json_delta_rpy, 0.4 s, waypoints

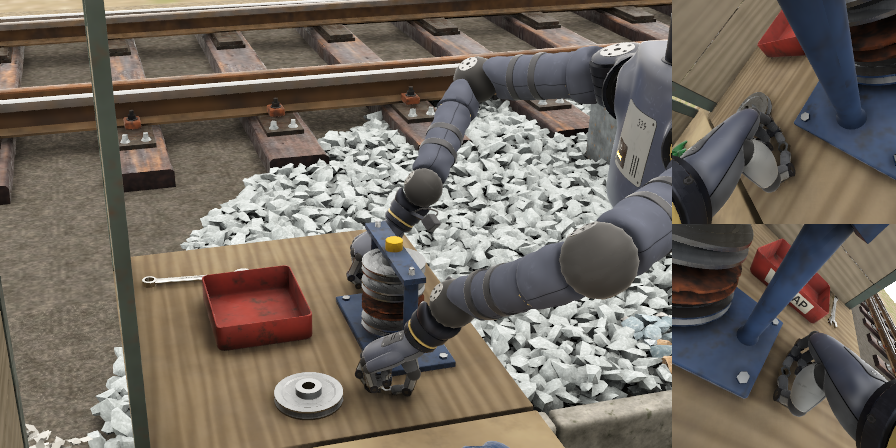R 532 -186 -4, 0 0 -100, 98 18 0, 5, tips 17 32 106, 18 60 108, 7 45 63, -10 43 56, -22 42 51. L 546 173 -4, 0 0 -100, -94 33 0, 5, tips 18 -32 107, 18 -60 108, 7 -45 63, -10 -42 56, -22 -42 51. Base. Camera 715 1505 929, -6 -90 -42, -100 7 -1

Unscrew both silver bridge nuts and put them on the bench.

{"right": {"position": {"x": 0.6, "y": -0.2, "z": 3.2}, "rotation": {"roll": -0.5, "pitch": -0.1, "yaw": 0.5}, "grip": 0.20, "thumb": {"thumb_x": -1.1, "thumb_y": -10.7, "thumb_z": 0.6}, "index": {"index_x": -1.8, "index_y": 12.2, "index_z": -0.6}, "middle": {"middle_x": 0.0, "middle_y": -0.5, "middle_z": 4.5}, "ring": {"ring_x": 0.0, "ring_y": -0.5, "ring_z": 3.0}, "little": {"little_x": 0.5, "little_y": -2.0, "little_z": 2.0}}, "left": {"position": {"x": 0.5, "y": -0.4, "z": 8.5}, "rotation": {"roll": 0.0, "pitch": 0.0, "yaw": 0.4}, "grip": 0.21, "thumb": {"thumb_x": -1.0, "thumb_y": 12.7, "thumb_z": 0.3}, "index": {"index_x": -1.9, "index_y": -14.0, "index_z": -0.4}, "middle": {"middle_x": 0.0, "middle_y": 1.0, "middle_z": 4.5}, "ring": {"ring_x": 0.0, "ring_y": 2.0, "ring_z": 2.5}, "little": {"little_x": 0.5, "little_y": 1.5, "little_z": 3.0}}}
